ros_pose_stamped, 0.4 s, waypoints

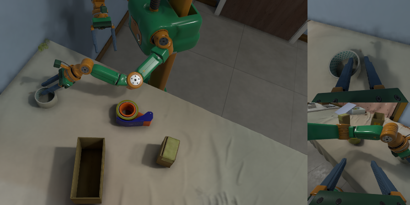R 317 89 129, 13 84 -53, 99 -15 0, 72. L 615 145 37, 80 -17 -58, -22 -98 -1, 32. Camera 563 816 1014, -33 -39 -86, -90 41 15
right_pose: {position: {x: 0.3172, y: 0.0888, z: 0.1288}, orientation: {x: -0.664, y: -0.569, z: -0.367, w: 0.316}}
right_gripper: {position: 0.0720}
left_pose: {position: {x: 0.6153, y: 0.1452, z: 0.0367}, orientation: {x: 0.882, y: -0.100, z: 0.458, w: 0.044}}
left_gripper: {position: 0.0315}

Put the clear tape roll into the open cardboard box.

right_pose: {position: {x: 0.3173, y: 0.0889, z: 0.1287}, orientation: {x: -0.664, y: -0.569, z: -0.367, w: 0.316}}
left_pose: {position: {x: 0.6157, y: 0.1449, z: 0.0372}, orientation: {x: 0.883, y: -0.099, z: 0.457, w: 0.044}}
left_gripper: {position: 0.0000}
